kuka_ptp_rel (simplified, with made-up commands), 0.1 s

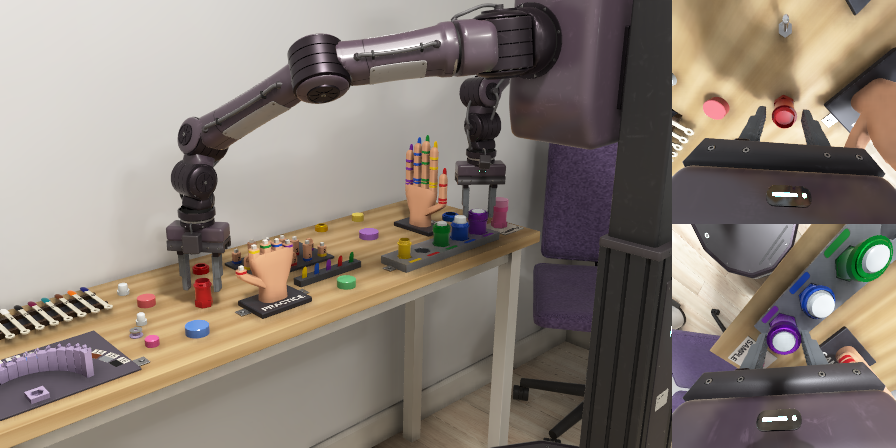R joints 94 30 -125 114 -58 -10 32, 366 -117 828, 0 0 -100, 66 75 0, 48. L joints 83 57 -122 49 -57 21 37, 483 576 805, -1 0 -100, -78 -62 0, 51. Torso joints 757. Base. Camera -686 1259 1364, 71 -63 -31, -66 -75 -1

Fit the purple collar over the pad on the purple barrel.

R: PTP_REL {A1 -1.01, A2 0.50, A3 1.19, A4 -0.20, A5 -0.98, A6 -0.43, A7 6.54}
R: GRIP(42.8)
